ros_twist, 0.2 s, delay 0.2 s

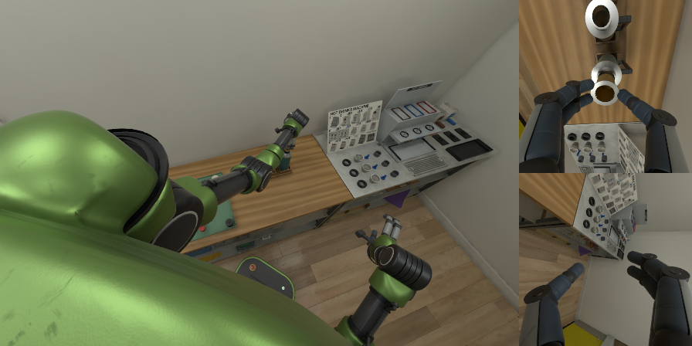R 460 -255 383, 89 -9 -45, 45 -4 89, 62, tips 0 -40 146, 12 39 147, -12 39 147. L 752 234 260, -3 -3 -100, 80 60 -4, 33, tips 0 26 145, 12 -24 146, -12 -25 146. Base. Head 31 58. Camera 94 35 1008, 46 27 -85, 51 -86 0

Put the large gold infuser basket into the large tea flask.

right_twist: {linear: {x: 0.000, y: 0.000, z: 0.000}, angular: {x: 0.00, y: 0.00, z: 0.00}}
right_gripper: {position: 0.062}
right_thumb: {thumb_x: 0.000, thumb_y: 0.000, thumb_z: 0.000}
right_index: {index_x: 0.000, index_y: 0.000, index_z: 0.000}
right_middle: {middle_x: 0.000, middle_y: 0.000, middle_z: 0.000}
left_twist: {linear: {x: -0.001, y: 0.001, z: -0.039}, angular: {x: 0.00, y: 0.00, z: 0.00}}
left_gripper: {position: 0.018}
left_thumb: {thumb_x: 0.000, thumb_y: 0.000, thumb_z: 0.000}
left_index: {index_x: 0.000, index_y: 0.000, index_z: 0.000}
left_middle: {middle_x: 0.000, middle_y: 0.000, middle_z: 0.000}
cmd_vel: {linear: {x: 0.000, y: 0.000}, angular: {z: 0.00}}
head: {pan: 0.00, tilt: 0.00}
